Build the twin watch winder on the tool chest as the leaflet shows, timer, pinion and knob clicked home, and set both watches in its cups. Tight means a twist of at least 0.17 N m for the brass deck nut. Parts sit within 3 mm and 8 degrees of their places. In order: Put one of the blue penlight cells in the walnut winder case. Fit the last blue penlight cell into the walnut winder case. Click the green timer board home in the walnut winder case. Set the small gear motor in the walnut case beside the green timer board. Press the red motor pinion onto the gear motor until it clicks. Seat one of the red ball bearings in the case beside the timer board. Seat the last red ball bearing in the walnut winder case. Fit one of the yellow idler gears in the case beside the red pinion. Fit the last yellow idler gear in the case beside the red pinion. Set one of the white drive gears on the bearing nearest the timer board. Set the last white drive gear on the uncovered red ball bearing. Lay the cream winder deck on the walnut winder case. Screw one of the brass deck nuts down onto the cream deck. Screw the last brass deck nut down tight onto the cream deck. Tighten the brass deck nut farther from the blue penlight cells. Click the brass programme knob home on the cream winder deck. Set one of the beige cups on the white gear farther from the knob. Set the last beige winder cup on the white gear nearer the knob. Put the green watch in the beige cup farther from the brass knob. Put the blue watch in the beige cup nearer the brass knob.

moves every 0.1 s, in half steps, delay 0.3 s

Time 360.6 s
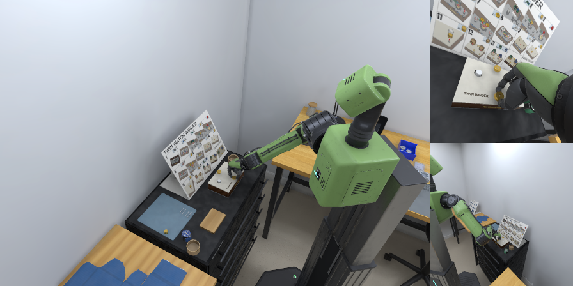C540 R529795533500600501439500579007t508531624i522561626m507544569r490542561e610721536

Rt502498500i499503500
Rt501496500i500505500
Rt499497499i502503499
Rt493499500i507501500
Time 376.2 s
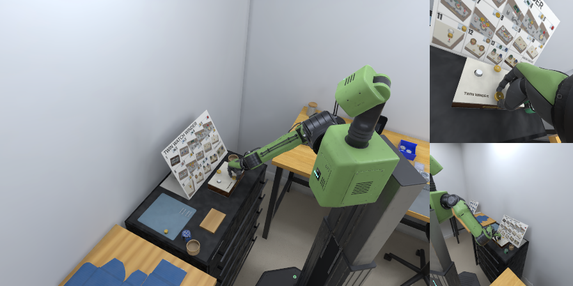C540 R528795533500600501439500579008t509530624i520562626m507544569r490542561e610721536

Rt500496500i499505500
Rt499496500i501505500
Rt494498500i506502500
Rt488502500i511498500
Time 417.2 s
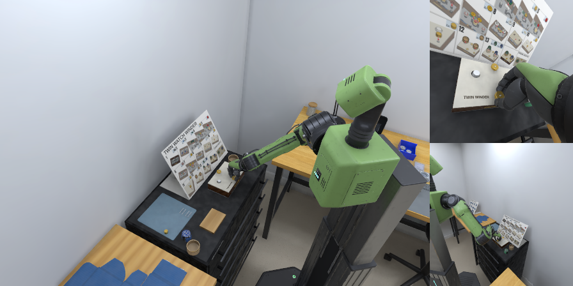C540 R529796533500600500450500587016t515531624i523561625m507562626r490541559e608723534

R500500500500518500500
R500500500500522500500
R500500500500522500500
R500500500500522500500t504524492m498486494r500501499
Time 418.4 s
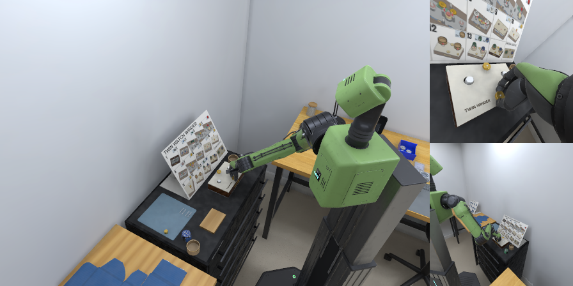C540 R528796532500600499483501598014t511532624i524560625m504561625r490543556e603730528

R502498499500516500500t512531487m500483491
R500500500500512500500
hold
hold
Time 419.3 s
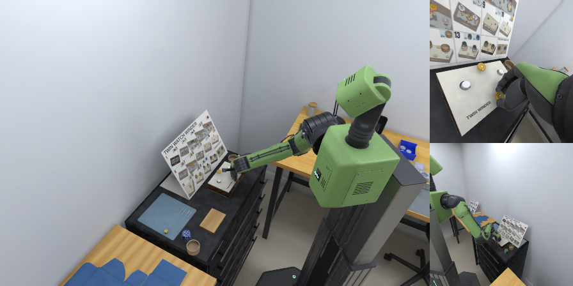C540 R529796533500600500496500600015t510531624i524560625m507562626r490543556e600732526

Rt501496500i500504500m501504500
Rt504491500i500510501m500508500r500498504
Rt504494500i499508500m499506499r500497506
Rt504497500i499505500r500498507
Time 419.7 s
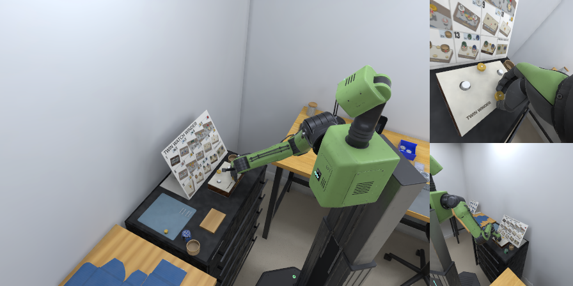C540 R529796533500600500497500600022t510527624i525563625m508566626r490543556e600732526

Rm499501500r500499506
Rm499500500r500500504
Rr500500503
hold
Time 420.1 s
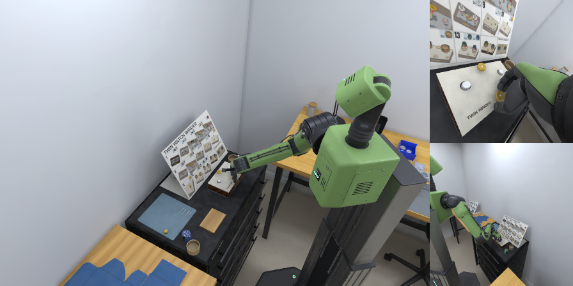C540 R528796533500600500497500600034t514522624i524571625m507571625r490541562e600732526

Rt501500500
hold
R502498499500498500500
R502498499500488500500
R500500500500476500500
R500500500500472500500
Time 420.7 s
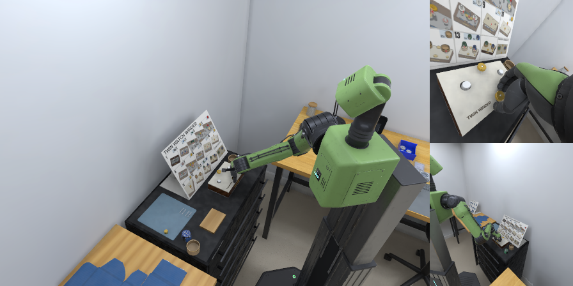C540 R528796533500600500497500600034t515522624i524571625m507571625r490541566e600732526

R500500500500472500500
R500500500500472500500
R499500498500474500500
R501500497500476500500
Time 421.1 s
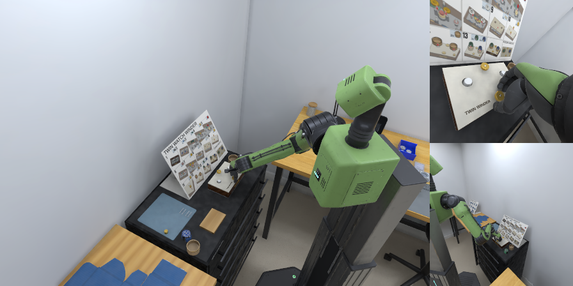C540 R529796533500600499480501598034t515522624i524571625m507571625r490541566e604729529

R502500499500476500500
R500500500500476500500
R500500500500478500500
R499500498500486500500
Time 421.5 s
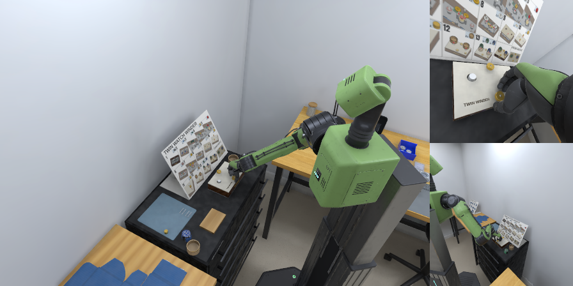C540 R529796532500600500462500592034t515522624i524571625m507571625r490541566e607725532

hold
hold
hold
Rt500505500i500496500m500495500
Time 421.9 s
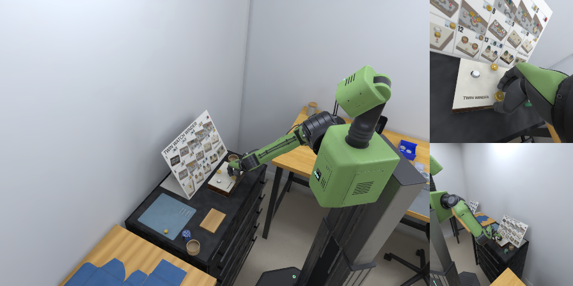C540 R529796533500600500450500587034t515522624i524571625m507571625r490541566e608723534

hold
hold
Rt500504500i500496500m500495500
hold
Rt500503500i500497500m500495500
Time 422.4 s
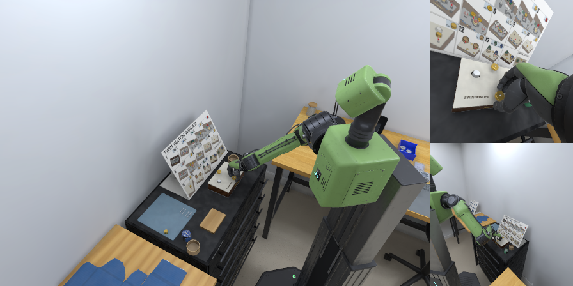C540 R529796532500600500450500587026t515526624i524568625m507567625r490541566e608723534

Rt500504500i500496500m499500500
Rt500499500
Ri500496500
Rt500506499i499498500m500496499
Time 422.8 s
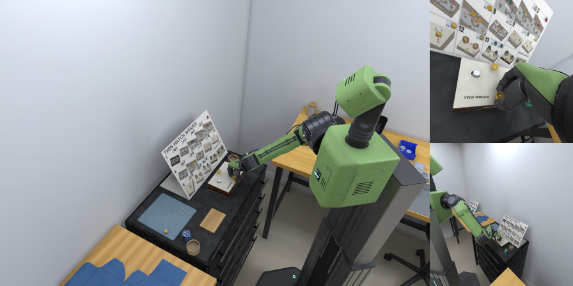C540 R529796532500600500450500587020t515529624i524564625m506563626r490541566e608723534

Rt501518495i499493498m500491497r500500498
Rt502519494r500500497
Rt502520493i499492496m500491496
Rt502520493i498491497m500490496r500500497
Ri498491497r500500497
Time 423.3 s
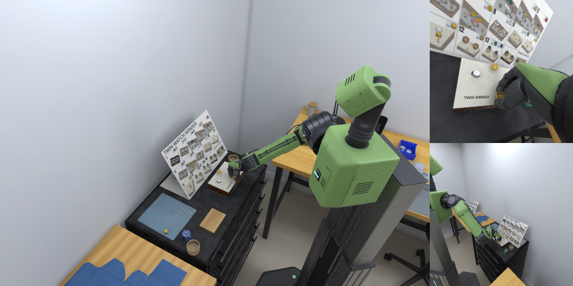C540 R529796532500600500450500587016t515531624i524562625m506562625r490541564e608723534

Rt502521492m500489495
Rt502523491i498490496r500500497
hold
Rr500501497
Rt502524491m499488495
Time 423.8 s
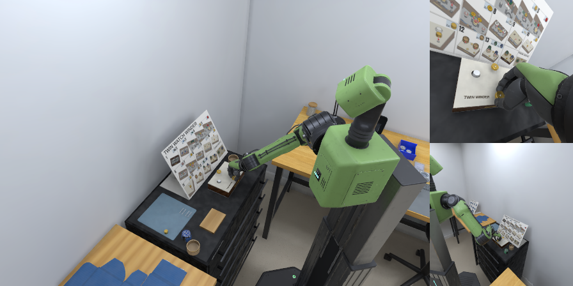C540 R529796532500600500450500587015t515531624i524561625m507562625r490541559e608723534

Rt503527489i498488496m499487494r500501498
R500498500500504500500t503529488m499486493r500501499
R500498500500512500500r500501499
R500500500500520500500r500501499
R500500500500522500500
R501498502500522500500
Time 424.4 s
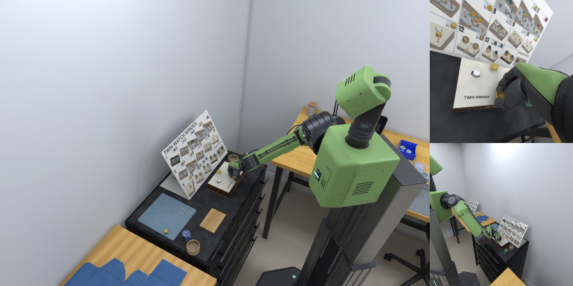C540 R529796532500600500451500587015t515531624i524561625m506562625r490542557e608723534

R503498501500522500500
R503500501500522500500
R503500501500520500500
R502498499500518500500t508529488
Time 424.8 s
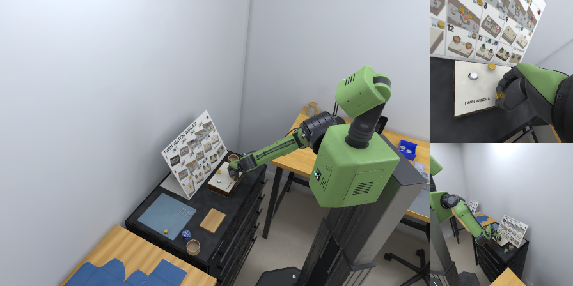C540 R528796532500600499466501594015t513531624i524560625m506562625r490543556e605727531

R502498499500518500500
R503500501500518500500
R502498499500518500500
R502498499500516500500t511529488m499485493
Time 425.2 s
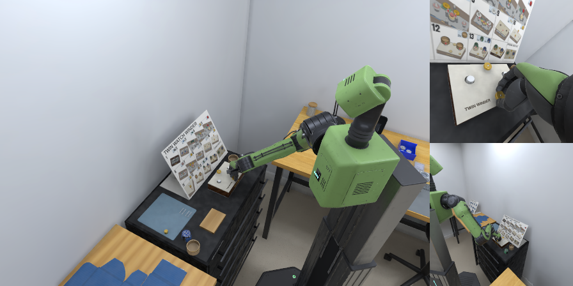C540 R528796532500600499478501598015t511532624i524560625m506563625r490543556e604729529

R502500499500518500500
R502498499500514500500
hold
R504500500
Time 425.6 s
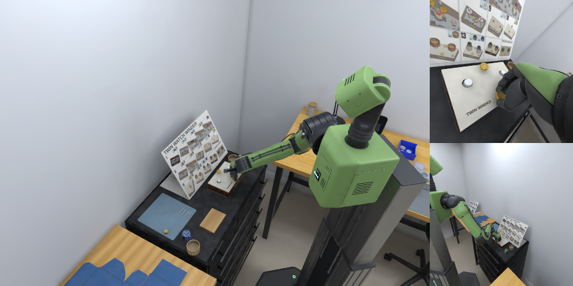C540 R528796532499600499491501600014t510532624i524560624m506563625r490543556e601732526

hold
Rt510529488
R502500499500500500500
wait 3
Rt506518494i498494498m500490496
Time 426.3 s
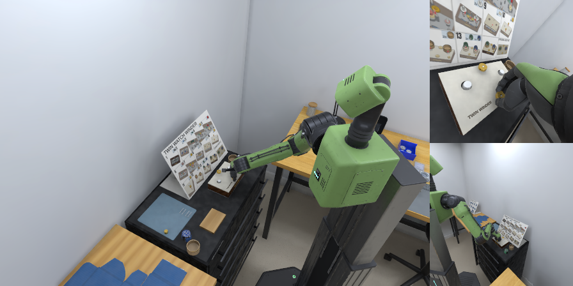C540 R528796532499600499495501600014t514532624i524559624m506563625r490543556e601732526

Rt501503499i500499499m500498499
Rt500499500i500501500m500501500
Rt500498500i500502500m500502500
Rt500497500i500503500m500503500
Rt501494500i500506500m500506500r500499502
Rt501492500i500509500r500499505
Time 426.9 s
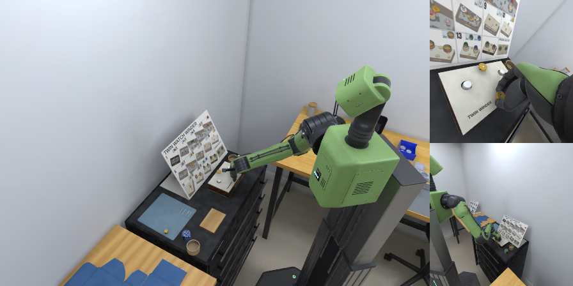C540 R528796532499600499495501600018t514530624i524561625m506565625r490543556e601732526

Rt501495500i499508501r500499505
Ri499504501r500499505
Rr500499505
Rr500499505
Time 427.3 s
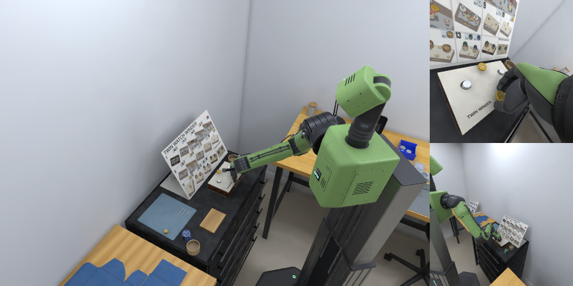C540 R528796532499600499496501600033t514522624i524570625m506571625r490542560e601732526

hold
hold
R500498500500490500500
R501498502499480498500
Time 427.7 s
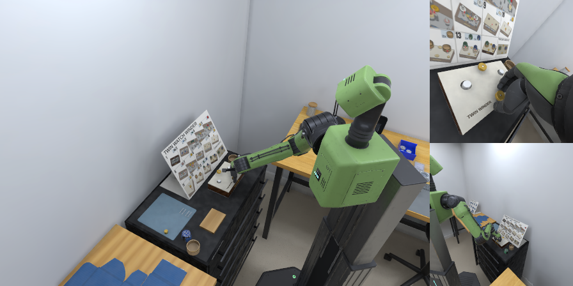C540 R528796532499600499496501600034t515522624i523571626m506571625r490540566e601732526

R503500501499476498500
R502500499500476500500
R500500500500474500500
R499500498500474500500
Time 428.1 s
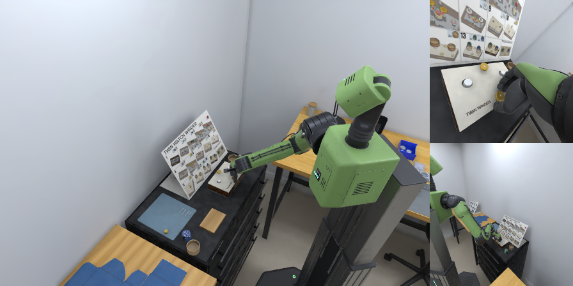C540 R528796532500600499484501599034t515522624i523571626m506571625r490540566e603730528

R501500497500476500500
R500498500500478500500
R500500500500480500500
R499500498500480500500
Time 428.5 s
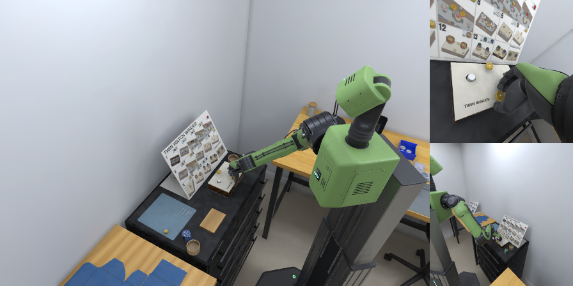C540 R529796532500600499466501594034t515522624i523571626m506571625r490540566e606727531

R502500499500478500500
R500500500501480502500
R500500500500488500500
R499500498500496500500
